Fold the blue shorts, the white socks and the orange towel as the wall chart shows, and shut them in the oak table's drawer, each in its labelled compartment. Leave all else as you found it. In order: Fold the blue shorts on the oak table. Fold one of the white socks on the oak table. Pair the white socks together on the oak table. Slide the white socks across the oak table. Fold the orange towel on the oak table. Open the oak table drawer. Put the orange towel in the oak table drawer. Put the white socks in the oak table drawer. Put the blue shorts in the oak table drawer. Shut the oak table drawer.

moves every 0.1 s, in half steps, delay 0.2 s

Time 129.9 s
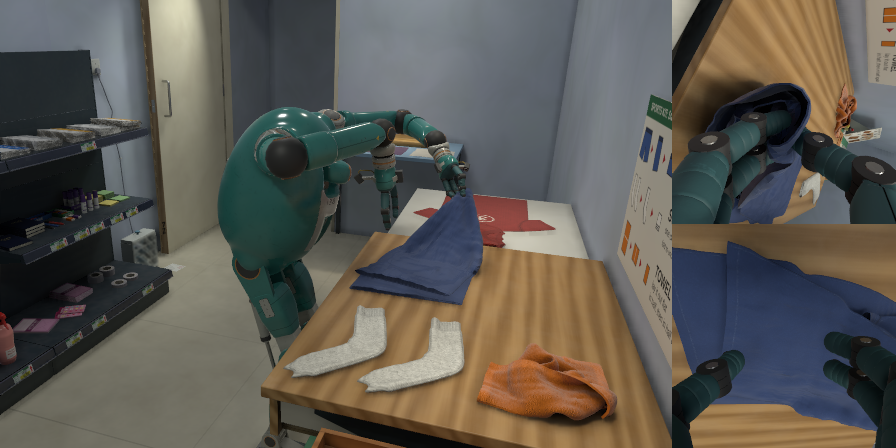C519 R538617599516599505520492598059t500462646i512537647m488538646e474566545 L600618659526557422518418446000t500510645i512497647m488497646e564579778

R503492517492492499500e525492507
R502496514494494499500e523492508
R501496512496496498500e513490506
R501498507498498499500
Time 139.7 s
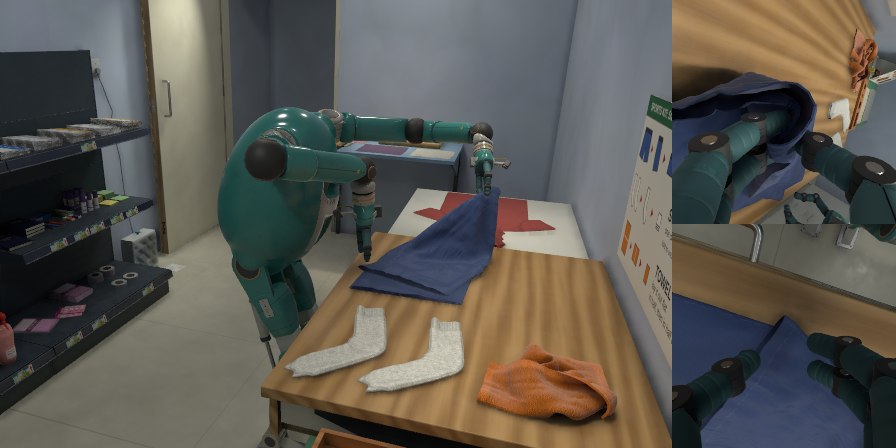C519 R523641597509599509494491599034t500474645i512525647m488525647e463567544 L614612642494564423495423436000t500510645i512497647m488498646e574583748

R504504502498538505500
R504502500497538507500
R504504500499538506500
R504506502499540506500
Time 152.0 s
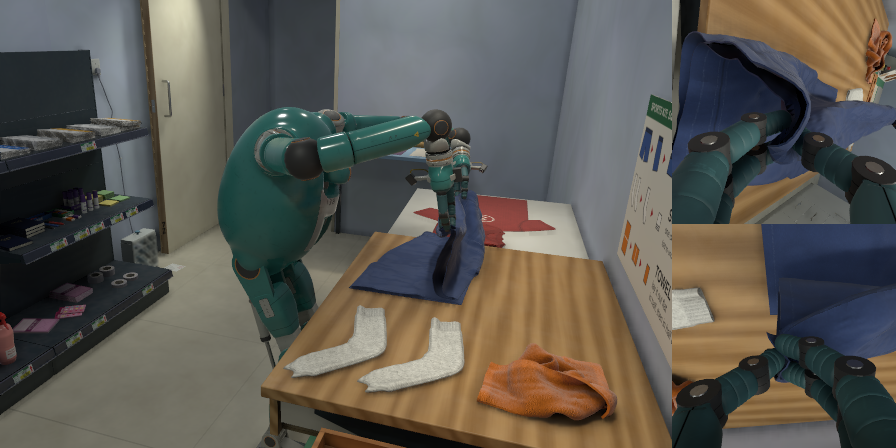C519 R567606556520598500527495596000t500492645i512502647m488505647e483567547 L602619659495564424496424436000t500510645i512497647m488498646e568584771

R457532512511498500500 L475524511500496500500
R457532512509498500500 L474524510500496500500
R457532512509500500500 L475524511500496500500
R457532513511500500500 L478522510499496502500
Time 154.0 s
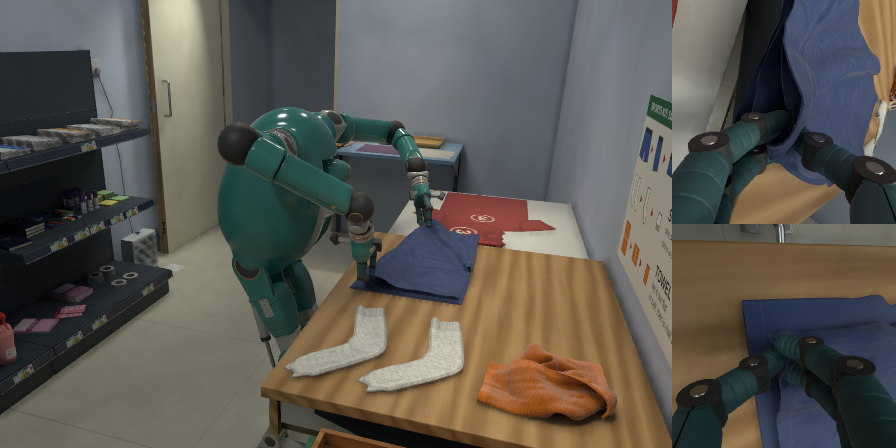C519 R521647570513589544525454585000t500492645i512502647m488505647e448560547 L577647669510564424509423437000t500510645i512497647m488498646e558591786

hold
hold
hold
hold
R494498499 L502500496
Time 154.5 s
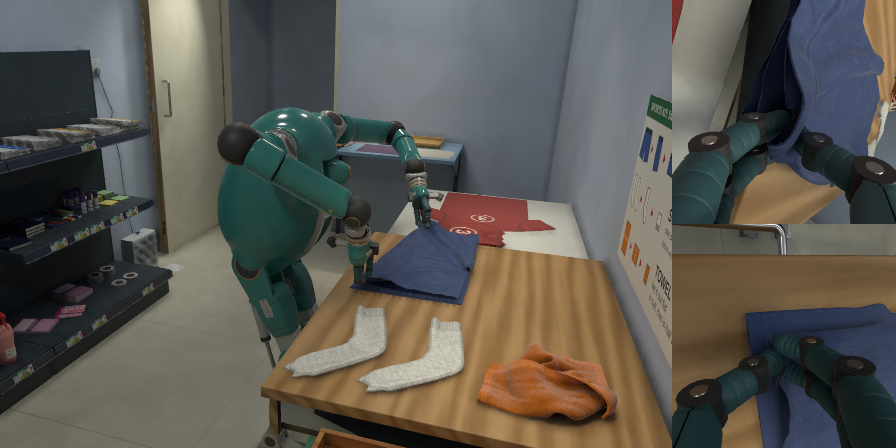C519 R520648570513589545525454585000t500492645i512502647m488505647e448560547 L577648670511564424509423437000t500510645i512497647m488498646e558592786

R487498501 L504500491
R483498499 L505500489
R484498497 L504500491
R489498500
L501498498
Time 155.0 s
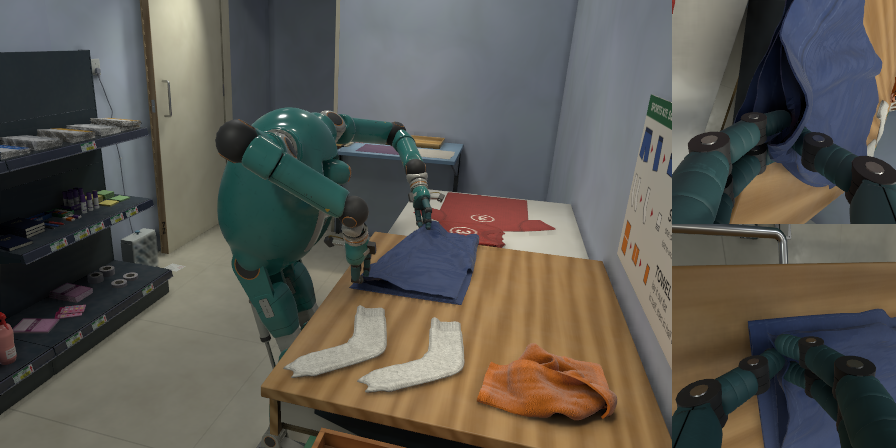C519 R518648570513589545525454585000t500492645i512502647m488505647e446558548 L577648668510564424509423437000t500510645i512497647m488498646e559592785

hold
hold
hold
hold
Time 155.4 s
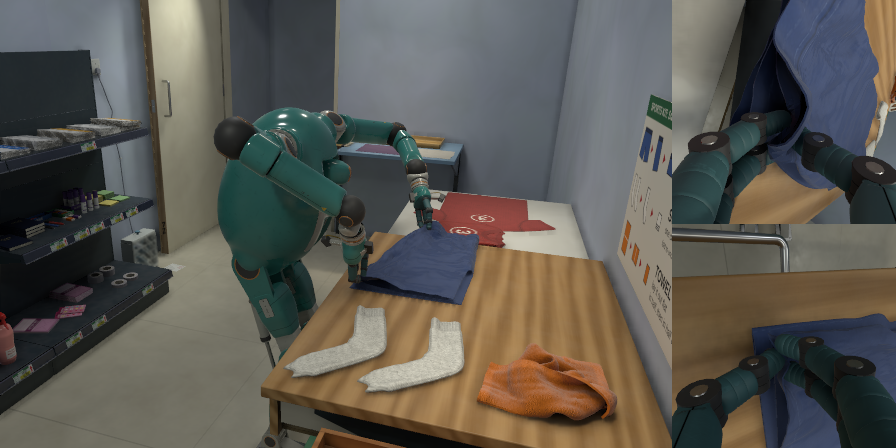C519 R517647570513589545525454585000t500492645i512502647m488505647e446557548 L577648667511564424509423437000t500510645i512497647m488498646e559593784

Rt500524486 Li500519489m500518490
Rt500515491i500489493m500489494 Lt500485492i500511493m500510494
Rt500497497i500508498m500506498 Lt500500498i500495498m500494499
Rt500484500i500521500m500518500 Lt500511501i500483500m500483501
Rt500481501i500523500m500520500 Lt500514502i500482501m500481501
Lt500513502i500485501m500485501
Rt500494500i500508500m500506500 Lt500505500i500494500m500494500
Rt500499500i500502500 Li500499500
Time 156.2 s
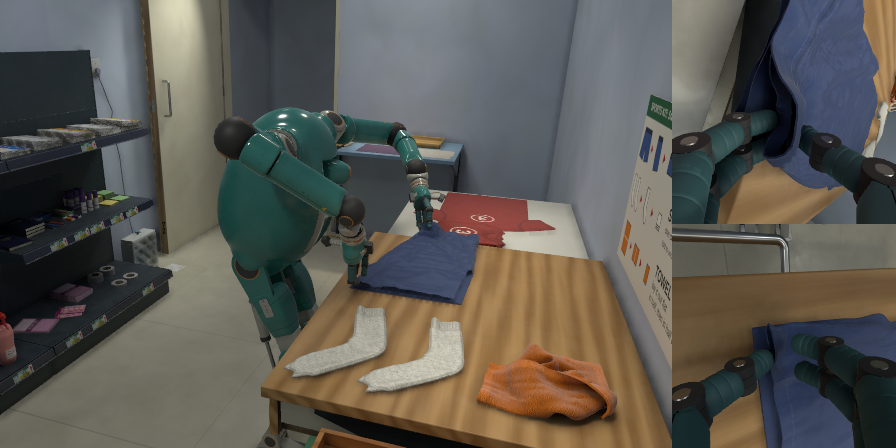C519 R517647570513589545525454585014t500483644i512513646m488515646e446557548 L577648667511564424509423437011t500515645i512487646m488488646e559593784

Lt500499500i500501500
Lt500499500
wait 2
R501500498 L499500502
R497496492 L500500511
R496492485 L500498520
R494492480 L500494524
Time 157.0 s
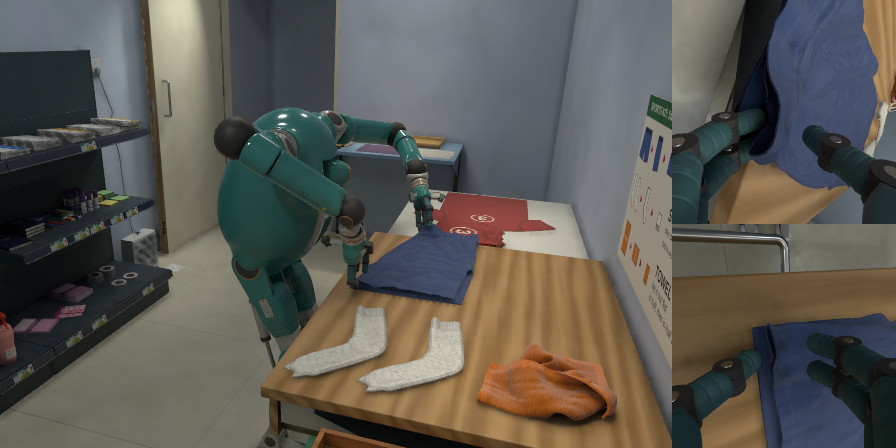C519 R517647570513589545525454585034t500474645i512525646m488525646e446557548 L577648668511564424509423437027t500523645i512478647m488478647e559592785

R494492480501500498500 L499494526
R494492480 L497496525
R494492480 L497496525
R494492480 L499496526
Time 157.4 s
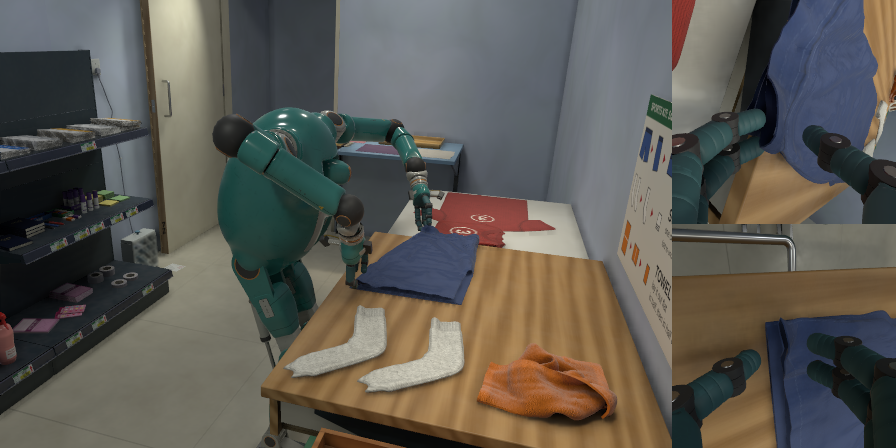C519 R516646566513588545525453585034t500474645i512525646m488525646e445555549 L577647672511564424509423437027t500523645i512478647m488478647e557590788

R495490482497500501500 L502494525
R497474483489500504500 L512490517502510501500
R499454482479500508500 L526482505500518500500
R499446482474500508500 L535478500500522500500e510486487
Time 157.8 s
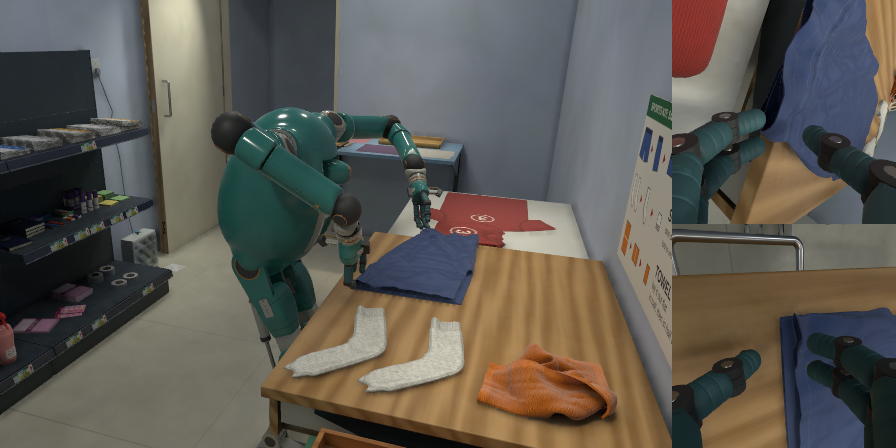C519 R514644562513589544525454585034t500474645i512525646m488525646e444554550 L577646678511564424509423437027t500523645i512478647m488478647e554586792

R498446484473500507500 L533478500500524500500e511500485
R498446484473500507500e487486509 L533476500500526500500
R499452487474500508500 L529482500500524500500
R500468489484500506500 L518486499498514499500
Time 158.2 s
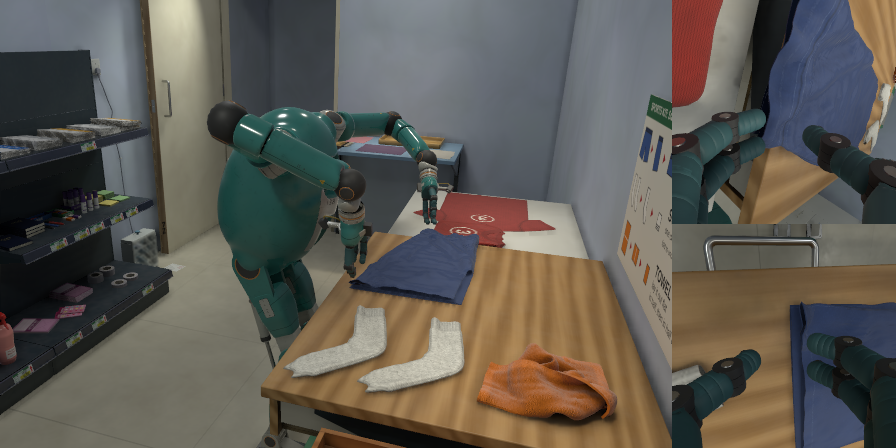C519 R514633558509596528527471592034t500474645i512525646m488525646e441548552 L584642679500565424500424435027t500523645i512478647m488478647e556583790

hold
hold
hold
hold
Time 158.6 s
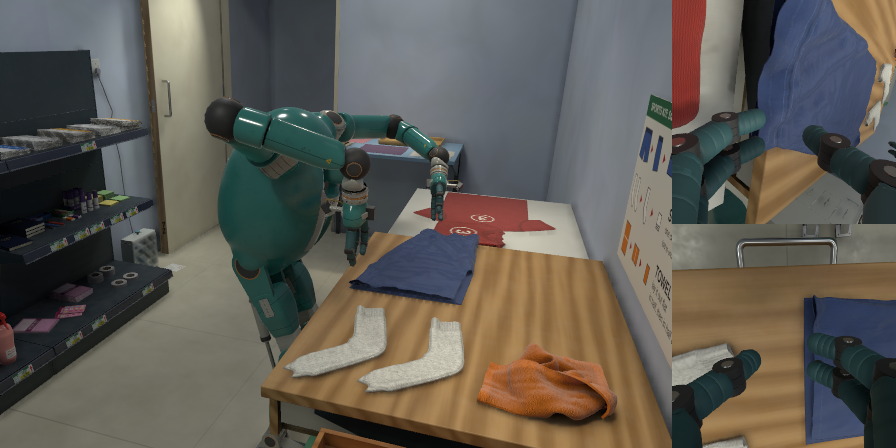C519 R514626555505599516528483595034t500474645i512525646m488525646e440547553 L587639679491564424493423436027t500523645i512478647m488478647e557586788

hold
R499502502
hold
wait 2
L496506498498486499500t500509500i500491500m500492500
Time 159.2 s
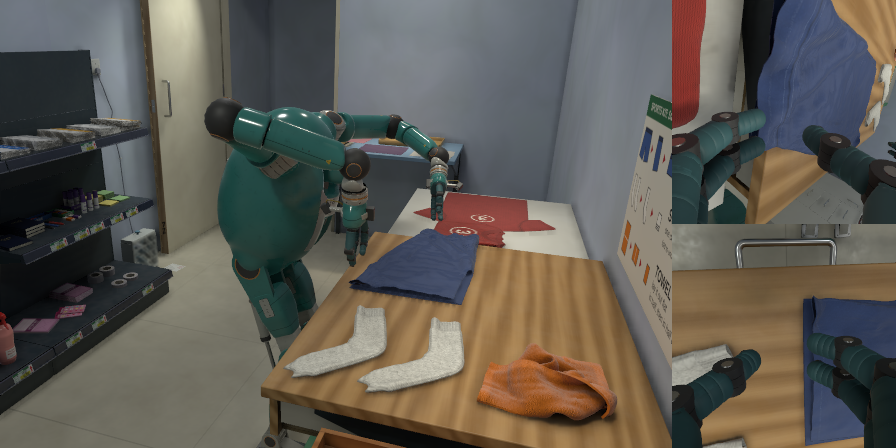C519 R514627555505599516528483595034t500474645i512525646m488525646e440547553 L587639679491564424493423436027t500523645i512478647m488478647e557586788

L490510498498472499500t500512500i500489500m500489500
L486510498496468498500i500490500m500490500
L486510498496468498500
L486510496496470500500t500501500
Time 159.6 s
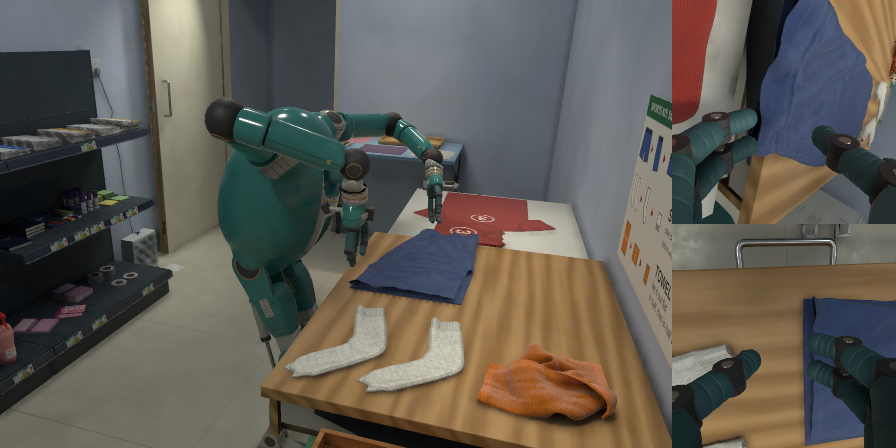C519 R514627555505599516528483595034t500474645i512525646m488525646e440547553 L586641679502563423500423437044t500532645i512470647m488471647e556584790

L485508495496474500500e492512507
L485510495496474500500
L486512496496470498500
L489510495496466498500
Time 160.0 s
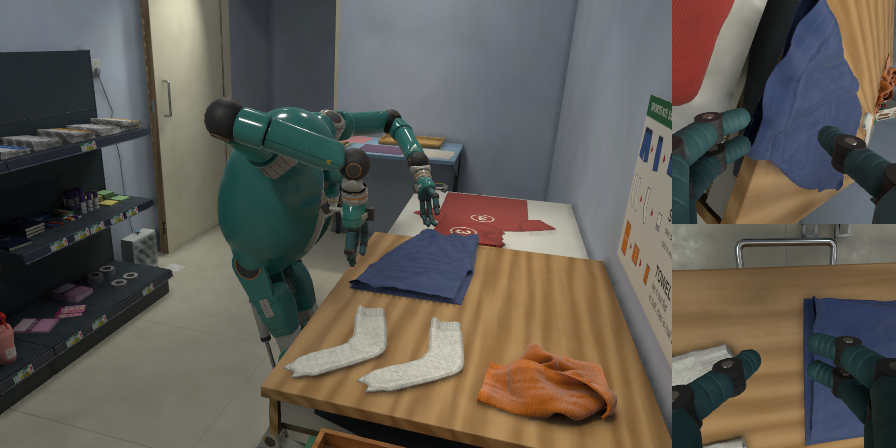C519 R514627555505599516528483595034t500474645i512525646m488525646e440547553 L583642678517561423513421440050t500534645i512467647m488467647e555581792

L489508495495466498500
L493510497495472498500
L499518497
L505524498
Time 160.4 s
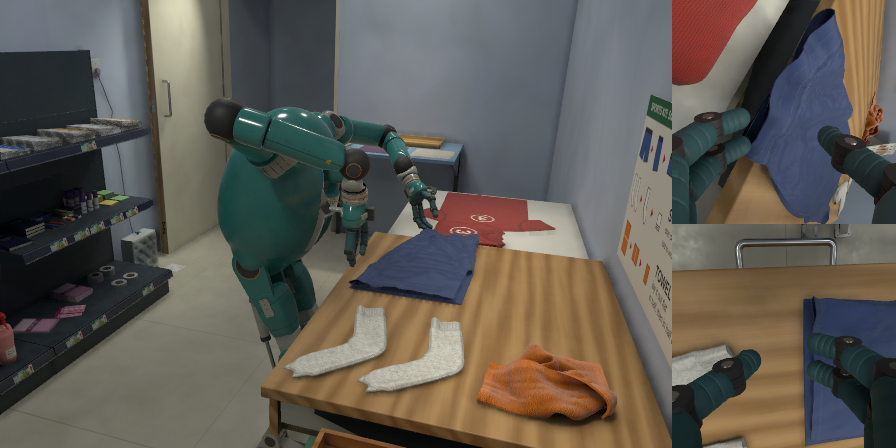C519 R514627555505599516528483595034t500474645i512525646m488525646e440547553 L581645677536558427525419448050t500534645i512467647m488467647e551596793

L505526498500500500500
L505526498
L504528500
L504528500
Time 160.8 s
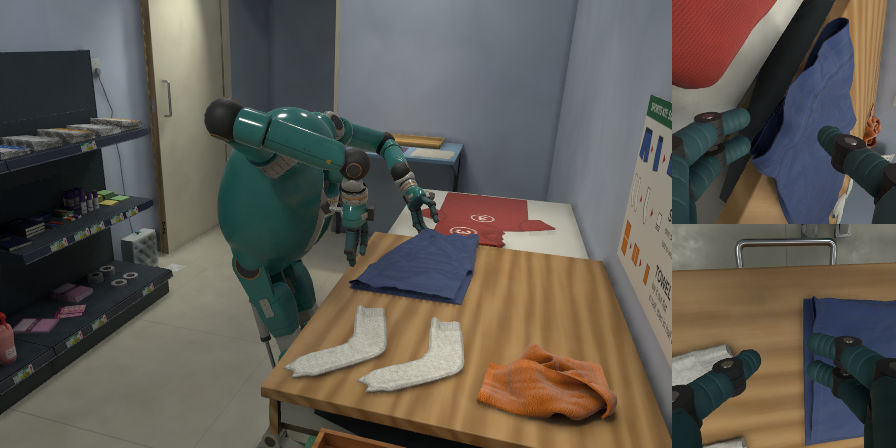C519 R514627555505599516528483595034t500474645i512525646m488525646e440547553 L582649676539557428527418449050t500534645i512467647m488467647e549604793

L505526498e493528497
L503520499
L502512501
hold
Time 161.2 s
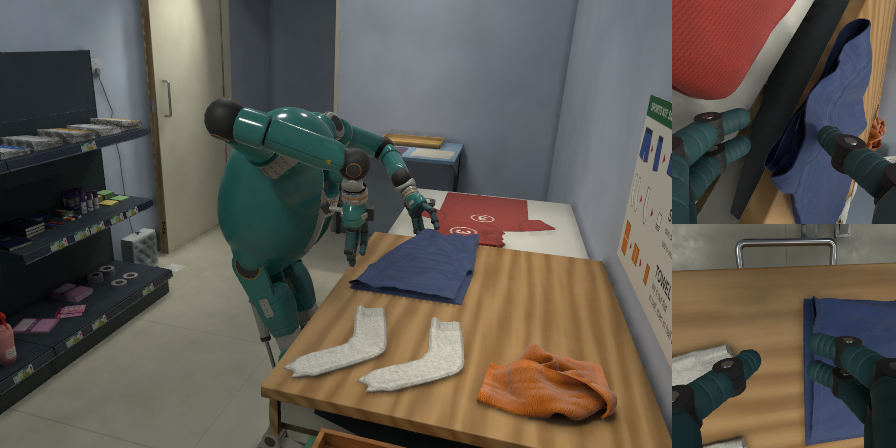C519 R514627555505599516528483595034t500474645i512525646m488525646e440547553 L582655676538558428527418449050t500534645i512467647m488467647e548608792

hold
L498500499
L502500496t500502500i500498500m500498500
L506498487
L511498481
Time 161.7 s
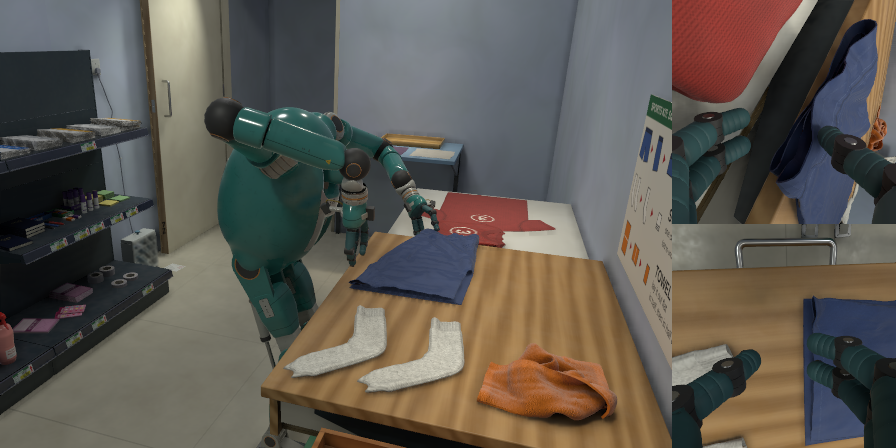C519 R514627555505599516528483595034t500474645i512525646m488525646e440547553 L583656676539557428527418449050t500534645i512467647m488467647e548610792

L513498477
L512498479
L512500479
L514498480
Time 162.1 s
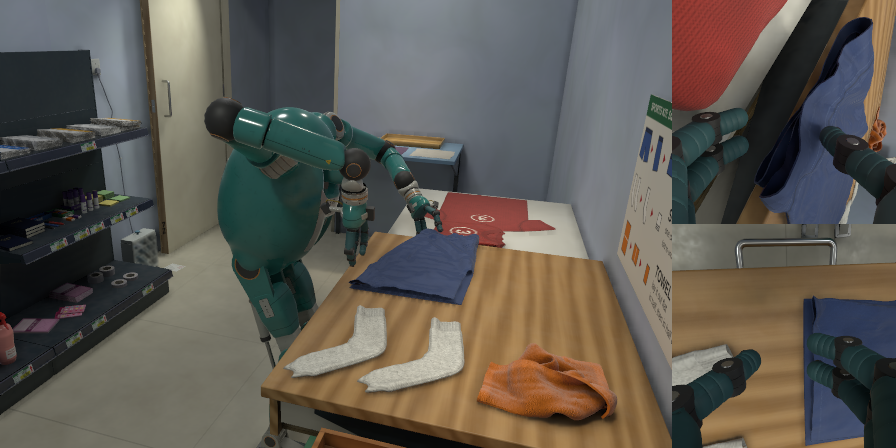C519 R514627555505599516528483595034t500474645i512525646m488525646e440547553 L585656672539557428527418449053t500536645i512465647m488465647e550611789

L512498479
L511498481
L512498479
L508500482
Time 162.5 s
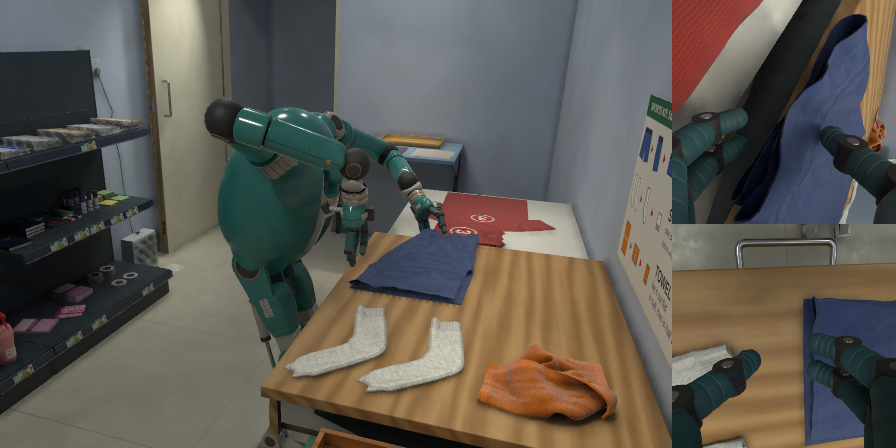C519 R514627555505599516528483595034t500474645i512525646m488525646e440547553 L587655668538558428527418449053t500536645i512465647m488465647e553613784

hold
hold
hold
L499496502t500495500i500505500m500505500
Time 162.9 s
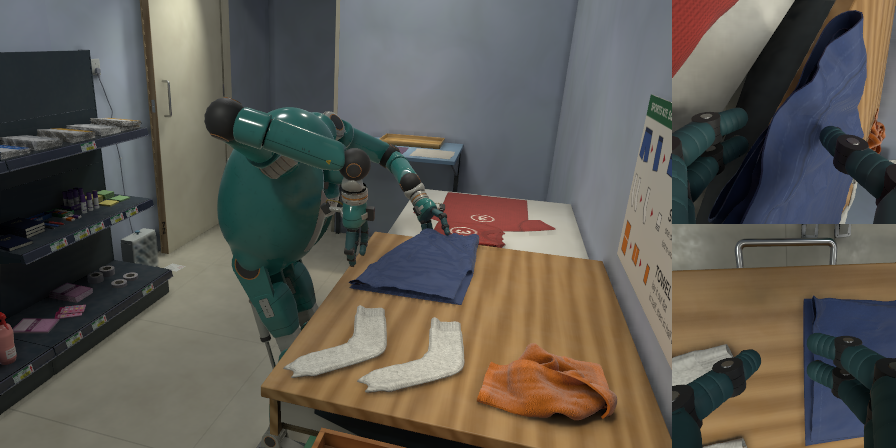C519 R514627555505599516528483595034t500474645i512525646m488525646e440547553 L589655665539558428527418449053t500536645i512465647m488465647e554614781

L498494504
L498494504t500495500i500505500m500505500
L498494504t500495500i500505500m500505500
L499494502t500495500i500505500m500505500
L499494502t500495500i500505500m500505500
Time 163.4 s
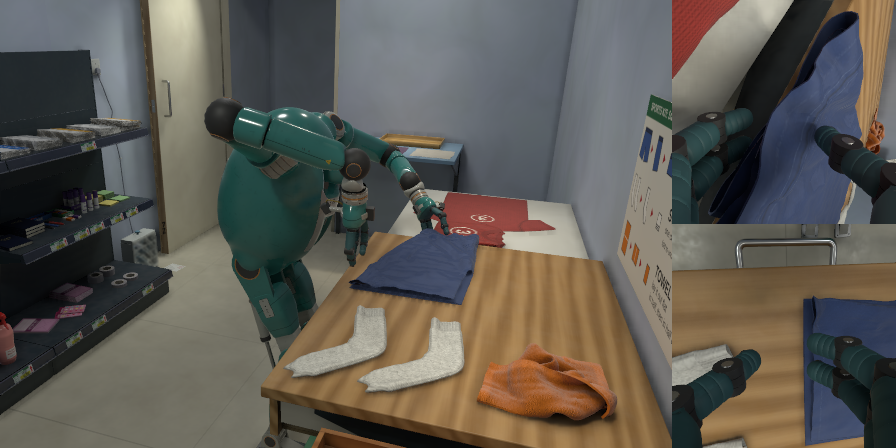C519 R514627555505599516528483595034t500474645i512525646m488525646e440547553 L588654665539558428527418449044t500531645i512470647m488470647e554613782

L498494504t500495500i500505500m500505500
L498492504t500495500i500505500m500505500
L498494504t500495500i500505500m500505500
L499494502t500495500i500505500m500505500
